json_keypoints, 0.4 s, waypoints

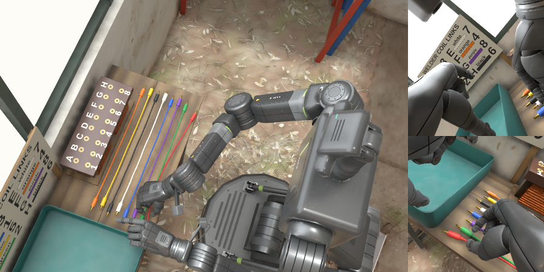R 447 190 49, -7 36 -93, 98 20 0, 6, tips 15 32 124, 15 62 125, 7 44 74, -9 40 66, -22 39 59. L 465 271 140, 73 12 -67, -68 20 -71, 72, tips 15 12 123, 15 -105 123, 6 -44 74, -10 -40 66, -22 -39 60. Base. Camera 341 439 1509, 1 -35 -94, -94 -32 10
{"right": {"points": [455.4, 146.4, 160.8, 434.2, 187.6, 49.4, 459.6, 192.7, 49.5], "thumb": [15.0, 31.8, 124.2], "index": [15.3, 61.6, 125.4], "middle": [6.7, 43.9, 74.4], "ring": [-9.5, 40.4, 65.8], "little": [-21.6, 38.7, 59.4]}, "left": {"points": [377.5, 256.9, 220.7, 434.1, 280.5, 107.8, 496.6, 262.2, 172.7], "thumb": [15.0, 12.4, 122.9], "index": [15.3, -105.5, 123.5], "middle": [6.3, -43.6, 74.1], "ring": [-9.9, -40.0, 65.9], "little": [-21.5, -39.0, 59.7]}, "base": [0.0, 0.0, 0.000]}

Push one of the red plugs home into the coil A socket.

{"right": {"points": [452.2, 159.3, 152.3, 430.6, 199.8, 40.7, 456.8, 205.5, 40.8], "thumb": [15.0, 31.6, 124.2], "index": [15.8, 61.9, 125.4], "middle": [6.6, 43.9, 73.8], "ring": [-9.5, 40.5, 65.8], "little": [-21.5, 38.6, 59.3]}, "left": {"points": [380.9, 241.3, 213.4, 436.8, 264.4, 100.1, 499.6, 246.0, 164.6], "thumb": [15.2, 11.9, 123.2], "index": [14.8, -106.1, 123.7], "middle": [6.2, -43.2, 73.1], "little": [-21.0, -38.9, 59.4]}, "base": [-0.1, -0.2, 0.000]}
